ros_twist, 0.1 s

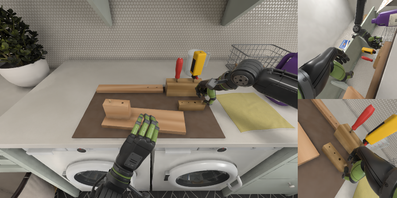R 531 -247 54, 0 -1 -100, 94 33 0, 12, tips 17 28 106, 17 66 108, 7 44 74, -10 41 66, -21 39 60. L 359 4 102, 99 -14 -4, 5 60 -80, 38, tips 15 -20 124, 21 -73 125, 4 -73 125, -12 -74 122, -28 -76 109. Base. Head 0 41. Camera 106 -2 437, 75 0 -66, 0 -100 0

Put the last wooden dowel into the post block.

right_twist: {linear: {x: -0.001, y: 0.000, z: -0.031}, angular: {x: 0.00, y: 0.00, z: 0.00}}
right_gripper: {position: 0.012}
right_thumb: {thumb_x: 0.000, thumb_y: 0.000, thumb_z: 0.000}
right_index: {index_x: 0.000, index_y: 0.000, index_z: 0.000}
right_middle: {middle_x: 0.000, middle_y: 0.000, middle_z: 0.000}
right_ring: {ring_x: 0.000, ring_y: 0.000, ring_z: 0.000}
right_little: {little_x: 0.000, little_y: 0.000, little_z: 0.000}
left_twist: {linear: {x: 0.000, y: 0.000, z: 0.000}, angular: {x: 0.00, y: 0.00, z: 0.00}}
left_gripper: {position: 0.038}
left_thumb: {thumb_x: 0.000, thumb_y: 0.000, thumb_z: 0.000}
left_index: {index_x: 0.000, index_y: 0.000, index_z: 0.000}
left_middle: {middle_x: 0.000, middle_y: 0.000, middle_z: 0.000}
left_ring: {ring_x: 0.000, ring_y: 0.000, ring_z: 0.000}
left_little: {little_x: 0.000, little_y: 0.000, little_z: 0.000}
cmd_vel: {linear: {x: 0.000, y: 0.000}, angular: {z: 0.00}}
head: {pan: 0.00, tilt: 0.00}
